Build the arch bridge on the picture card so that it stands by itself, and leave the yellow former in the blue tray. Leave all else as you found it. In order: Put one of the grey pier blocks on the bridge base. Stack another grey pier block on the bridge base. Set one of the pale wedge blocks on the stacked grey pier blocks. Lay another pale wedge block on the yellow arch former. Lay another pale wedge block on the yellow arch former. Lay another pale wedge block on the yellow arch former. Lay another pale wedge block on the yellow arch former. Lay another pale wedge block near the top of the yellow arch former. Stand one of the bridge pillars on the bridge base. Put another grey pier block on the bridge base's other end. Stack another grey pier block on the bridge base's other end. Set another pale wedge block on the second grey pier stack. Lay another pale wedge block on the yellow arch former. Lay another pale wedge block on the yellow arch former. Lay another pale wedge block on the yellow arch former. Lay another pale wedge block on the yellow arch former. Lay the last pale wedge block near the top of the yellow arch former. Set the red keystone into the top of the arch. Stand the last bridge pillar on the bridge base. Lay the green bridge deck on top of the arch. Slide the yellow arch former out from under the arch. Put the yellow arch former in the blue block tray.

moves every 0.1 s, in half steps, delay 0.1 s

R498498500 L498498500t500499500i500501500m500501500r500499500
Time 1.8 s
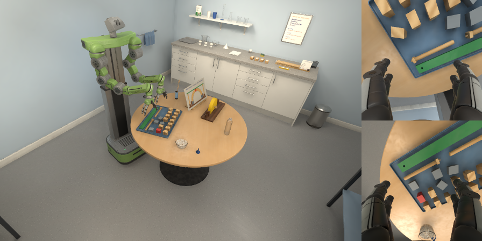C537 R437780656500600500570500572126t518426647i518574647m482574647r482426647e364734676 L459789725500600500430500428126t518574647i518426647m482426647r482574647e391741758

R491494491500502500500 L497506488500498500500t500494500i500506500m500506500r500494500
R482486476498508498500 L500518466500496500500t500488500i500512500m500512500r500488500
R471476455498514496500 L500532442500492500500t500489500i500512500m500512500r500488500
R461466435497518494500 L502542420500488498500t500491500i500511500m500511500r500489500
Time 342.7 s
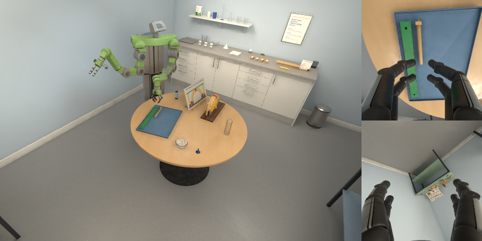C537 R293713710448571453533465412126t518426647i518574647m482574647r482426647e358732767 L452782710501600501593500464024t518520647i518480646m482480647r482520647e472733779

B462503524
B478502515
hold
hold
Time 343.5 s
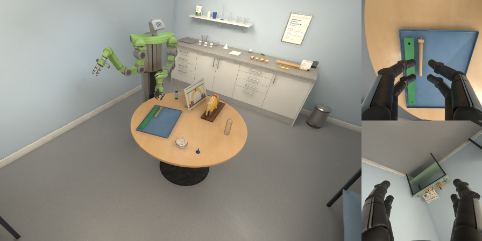C537 R298714712451571450538466414126t518426647i518574647m482574647r482426647e359732776 L456782723501600502595500470024t518520647i518480646m482480647r482520647e471732797

hold
hold
hold
hold
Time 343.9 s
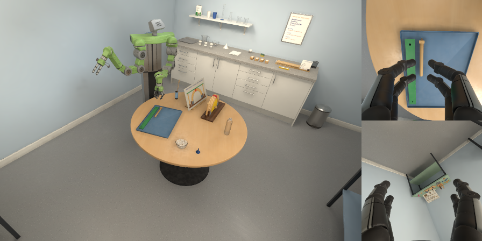C537 R297714714451571450538465414126t518426647i518574647m482574647r482426647e359732777 L455782724501600502595500470024t518520647i518480646m482480647r482520647e471732797

hold
R501504508e498508500 L499504506e498508498
R501520506e500522498 L499520506e498522498
R500536502e500538498 L502538504e500536498
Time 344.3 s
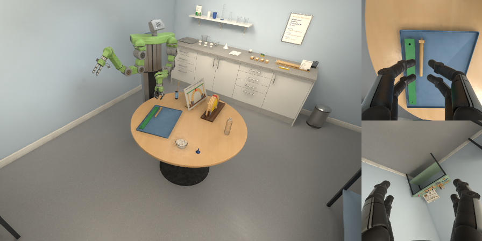C537 R297715714451571450538466414126t518426647i518574647m482574647r482426647e359733777 L455783724501600502595500470024t518520647i518480646m482480647r482520647e471733797

R502548500e500548500 L502550500e500546498
R502554502e502554500 L502554500e500550498
R502548502e500550500 L502548502e498548498
R500542504e498544498 L500542504e498544498
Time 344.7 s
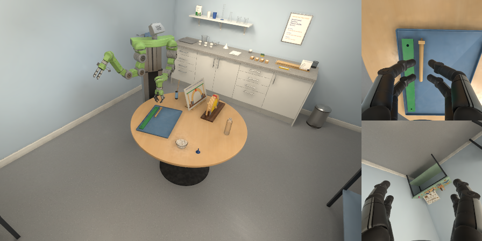C537 R297726713451571450538466414126t518426647i518574647m482574647r482426647e359743777 L455794724501600502595500470024t518520647i518480646m482480647r482520647e471742797

R501540506e498544498 L500540504e498542498
R502538504e498542498 L500538504e498542498
R502528502e496532496 L502528502e498536496
hold
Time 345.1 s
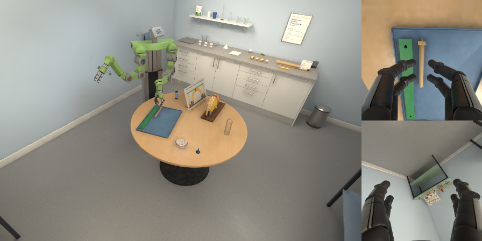C537 R297735714451571450538465414126t518426647i518574647m482574647r482426647e359752777 L455803724501600502595500470024t518520647i518480646m482480647r482520647e471752798

hold
hold
hold
hold
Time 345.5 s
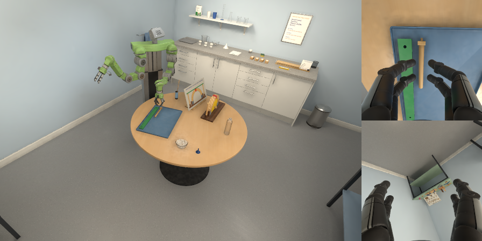C537 R297735714451571450538466414126t518426647i518574647m482574647r482426647e359754776 L455804724501600502595500470024t518520647i518480646m482480647r482520647e471754797

L500522502
L498542500
L498550500
L498540500
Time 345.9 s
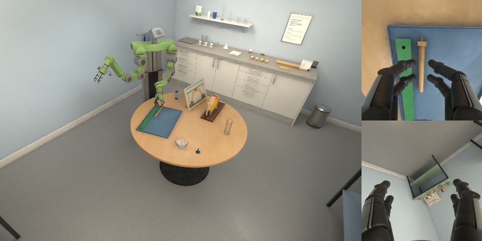C537 R297735714451571450538466414126t518426647i518574647m482574647r482426647e359754776 L455809723501600502595500470024t518520647i518480646m482480647r482520647e471756797

L498524502
hold
hold
L502498502
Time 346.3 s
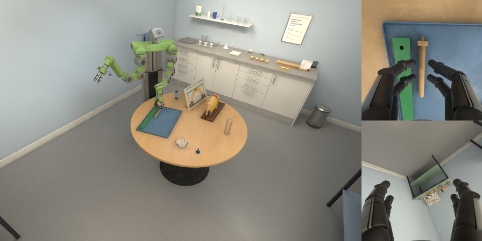C537 R297735714451571450538466414126t518426647i518574647m482574647r482426647e359754776 L455814723501600502595500470024t518520647i518480646m482480647r482520647e470759797

L502502502
L504514502500498502500
L504528500
L504534500
L504534502
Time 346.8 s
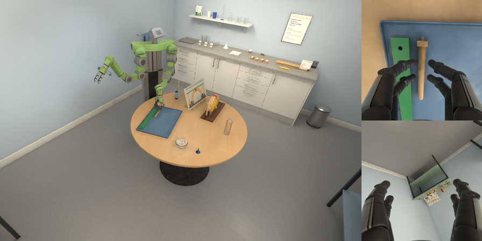C537 R297735714451571450538466414126t518426647i518574647m482574647r482426647e359754776 L455817723500600502596501471024t518520647i518480646m482480647r482520647e471760797

L502532502
L502526502
L500514502
L502504504
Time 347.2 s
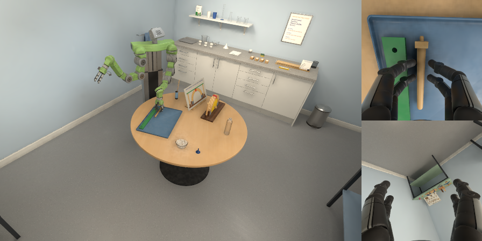C537 R297735714451571450538466414126t518426647i518574647m482574647r482426647e359754776 L455824723500600502596501470024t518520647i518480646m482480647r482520647e471763797

hold
Lt500497500i500503500m500503500r500497500
Lt500494500i500505500m500505500r500495500
Lm500505500r500495500
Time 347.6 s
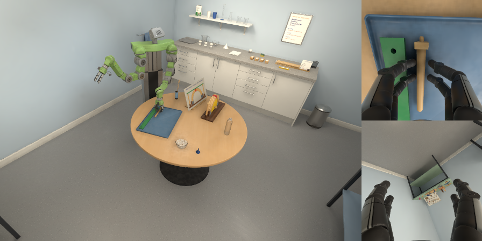C537 R297735714451571450538466414126t518426647i518574647m482574647r482426647e359754776 L455825723500600502596500471023t518520647i518480647m482480647r482520647e471764798

Lt500495500i500505500m500505500r500495500
Lt500498499i500501499m500502499r500499499
Lt500487494i500518492m500518492r500482492
L500500502t500477488i500532482m500533482r500468482
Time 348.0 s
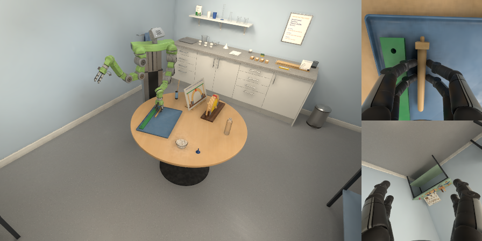C537 R297735714451571450538466414126t518426647i518574647m482574647r482426647e359754776 L455825723500600502596500471015t518515647i518484647m482484647r482516647e471764798

Lt500471483i500540474m500540474r500461474
Lt500471483i500541474m500541473r500460474
Lt500471483i500541474
Li500541473
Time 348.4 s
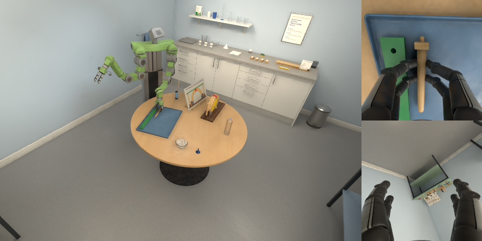C537 R297735714451571450538466414126t518426647i518574647m482574647r482426647e359754776 L455825723500600502596500471011t518513646i518486645m482486646r482513645e471764798

hold
hold
L502478502
L502458502
L502436502500498500500
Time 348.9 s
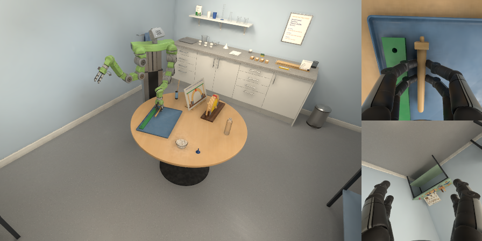C537 R297735714451571450538466414126t518426647i518574647m482574647r482426647e359754776 L455822723500600501596500471011t518513646i518486645m482486646r482513645e471763798

L506422503502494500500
L516408502502486500500
L528406501502476502500
L537408496500470504500
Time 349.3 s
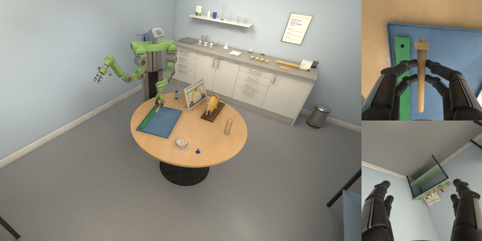C537 R297735714451571450538466414126t518426647i518574647m482574647r482426647e359754777 L457805723500600502597501478011t518513646i518486645m482486646r482513645e472756797

L545412491500466504500
L550416485500464504500
L552424483497464506500
L559430478495466508500
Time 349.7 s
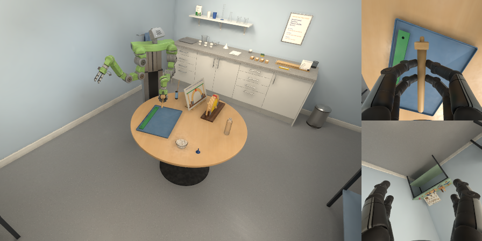C537 R297735714451571450538466414126t518426647i518574647m482574647r482426647e359754777 L467788720496600500600504502011t518513646i518486645m482486646r482513645e476744795

L563436472493464507500
L568442469493464509500e537470478
L570448469493464509500e539480478
L574452470491464509500e540482480
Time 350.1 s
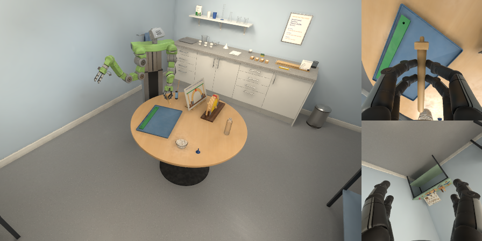C537 R297735714451571450538466414126t518426647i518574647m482574647r482426647e359754776 L480775714490599494595511528011t518513645i518486645m482486646r482513645e483735792

L573454472491464511500e542478484
L573458474491464513500e544478487
L575460476491466513500
L577462478491466513500
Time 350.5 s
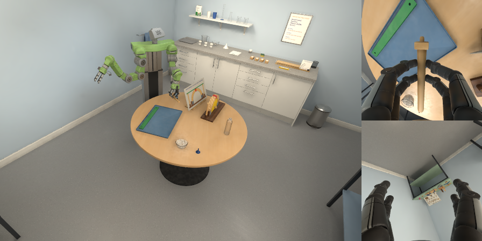C537 R297735714451571450538466414126t518426647i518574647m482574647r482426647e359754776 L495766707485598485583521551011t518513645i518486645m482486646r482513645e492731789

L577464480491466513500m500541472e545488495
L576464484488466515500e547498495
L575462490490466515500e546494501
L576462500490466515500
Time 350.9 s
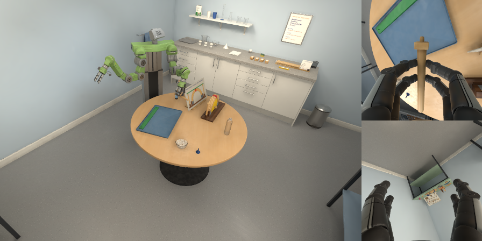C537 R297736714451571450538466414126t518426647i518574647m482574647r482426647e358754776 L512758702479594474565533568011t518513645i518486645m482486646r482513645e502727787

L576460506490466517500
L575462514492466517500
Re500498498 L575460518492468517500e542492517
L572464526492468519500
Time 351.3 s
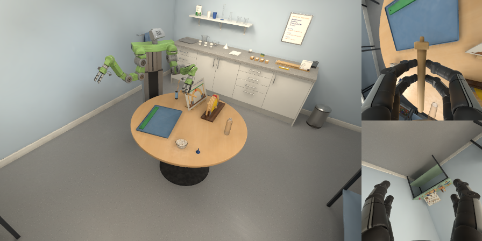C537 R297735714451571450538466414126t518426647i518574647m482574647r482426647e358754776 L527750703476590463542544580011t518513645i518486645m482486646r482513645e511724790

L571462532494468519500
L570460542494468519500
L567458551494468521500
R500498504 L566460561496468522500
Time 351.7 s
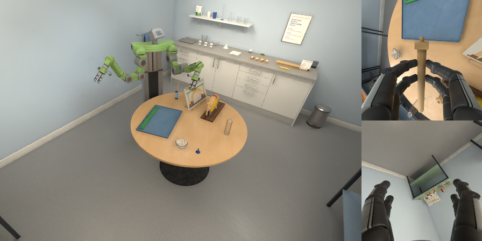C537 R297735714451571450538466414126t518426647i518574647m482574647r482426647e358754776 L542742710473584453515552584011t518513645i518486645m482486646r482513645e519722797

L565460569496470522500
L563462573495470524500
L562464577495470524500
L562468581495472524500r500462476
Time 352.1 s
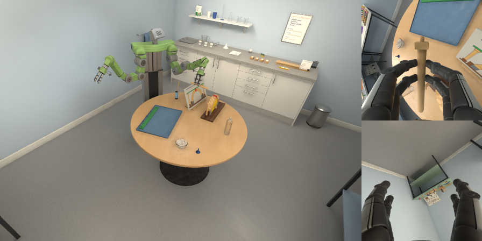C537 R297735714451571450538466414126t518426647i518574647m482574647r482426647e358754776 L555733724472577443487556582011t518513645i518486645m482486646r482513645e525720808

L561472587495472524500
L559476591494472523500
L559480593494472523500
L559488591494472523500
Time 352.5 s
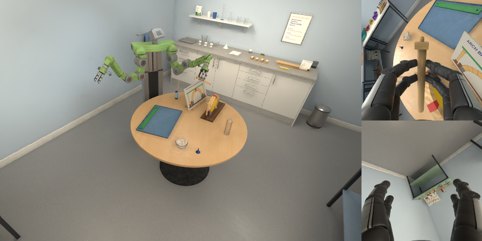C537 R297735714451571450538466414126t518426647i518574647m482574647r482426647e358754776 L568727742473569433460555574011t518513645i518486645m482486646r482513645e529719821

L557494588494472523500
L558502583491472525500
L558510577489472525500
L559520571488472523500
